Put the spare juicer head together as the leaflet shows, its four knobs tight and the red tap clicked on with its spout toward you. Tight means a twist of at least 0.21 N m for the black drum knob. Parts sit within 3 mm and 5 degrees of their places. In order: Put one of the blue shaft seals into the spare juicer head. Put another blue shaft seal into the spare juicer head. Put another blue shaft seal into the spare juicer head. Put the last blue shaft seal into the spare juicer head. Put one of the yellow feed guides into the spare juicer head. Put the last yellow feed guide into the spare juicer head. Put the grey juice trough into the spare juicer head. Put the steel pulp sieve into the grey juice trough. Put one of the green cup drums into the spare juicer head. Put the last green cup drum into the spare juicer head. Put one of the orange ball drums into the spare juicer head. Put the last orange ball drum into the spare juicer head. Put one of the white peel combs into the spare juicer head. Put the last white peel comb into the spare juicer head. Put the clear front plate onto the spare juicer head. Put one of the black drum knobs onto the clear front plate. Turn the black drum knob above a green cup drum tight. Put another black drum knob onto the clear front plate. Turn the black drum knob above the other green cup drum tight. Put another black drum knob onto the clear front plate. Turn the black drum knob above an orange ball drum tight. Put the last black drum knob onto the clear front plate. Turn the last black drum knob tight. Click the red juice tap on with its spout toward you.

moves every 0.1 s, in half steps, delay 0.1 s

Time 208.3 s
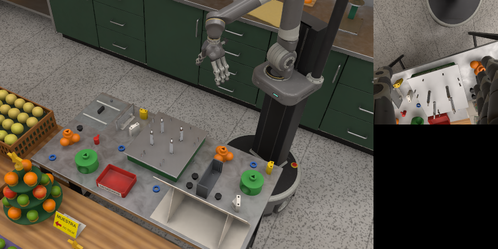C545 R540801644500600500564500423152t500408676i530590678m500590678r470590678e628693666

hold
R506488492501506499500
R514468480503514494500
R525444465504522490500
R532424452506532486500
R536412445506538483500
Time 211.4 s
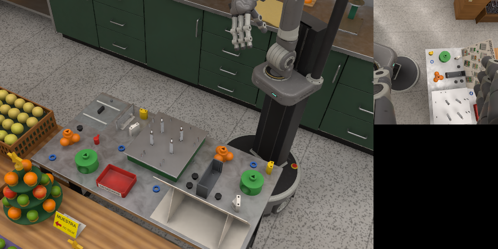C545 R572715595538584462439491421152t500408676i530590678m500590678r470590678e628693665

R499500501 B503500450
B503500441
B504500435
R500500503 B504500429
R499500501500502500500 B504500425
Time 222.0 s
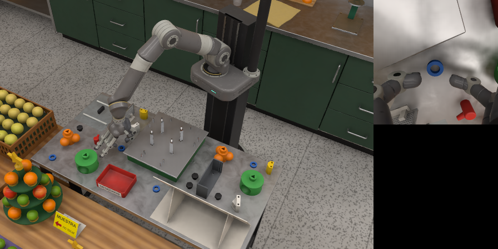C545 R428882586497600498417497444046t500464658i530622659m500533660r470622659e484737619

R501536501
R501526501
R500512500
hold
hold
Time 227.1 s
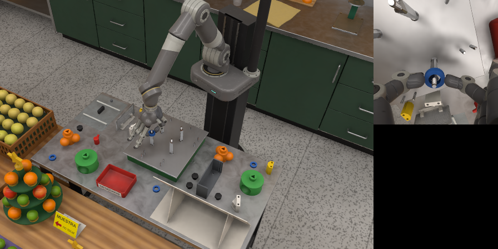C545 R469854580499600499419499441031t500470658i530606671m500525660r470606672e515710625

R500552500496500504500
R501550501496500504500
R500548500497500506500
R500540500497500506500
R501528501
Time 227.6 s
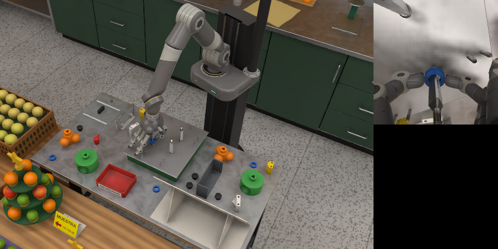C545 R469868580495600496420494441031t500470658i530606671m500524660r470606672e510716619

hold
R500502500
hold
hold
R500502500i500502499m500497499r500505497
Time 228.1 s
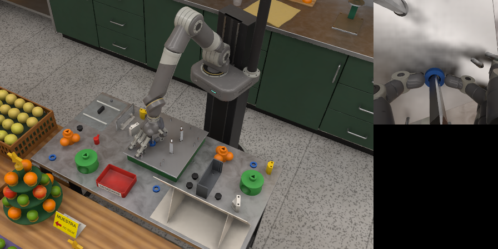C545 R469870580494600495420492441031t500470658i530607671m500524660r470606672e509716619

Rt500501500m500499500r500502499
R500502500t500499500i500501500m500501500r500501500
Rt500498500i500499500m500502500
Rt500496500i500499500m500503500r500499501
Rt500495501i500498502m500504500r500497502
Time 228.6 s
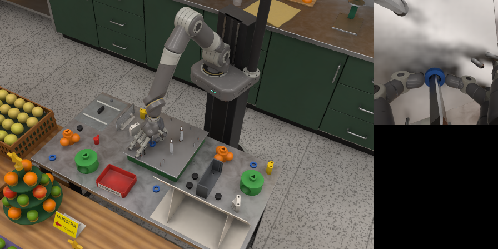C545 R469871580494600495420492441034t500469658i530606671m500526660r470607671e509716618

Rt500493501i500507495m500507500r500508494
R500498500t500493501i500513491r500512491
R500476500t500494501i500514490
R500448500t500496500i500512490r500512490
R499416499t500502500i500507494r500508493
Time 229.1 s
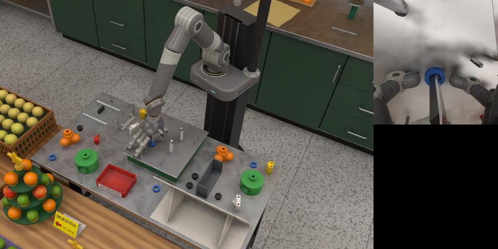C545 R469867580494600495420492441049t500461659i530618663m500533660r470617663e512713621

R496394496500504500500i500505496r500506495
R485386487500514500500
R474390475501524499500
R453408457503542497500
R433430439503558497500
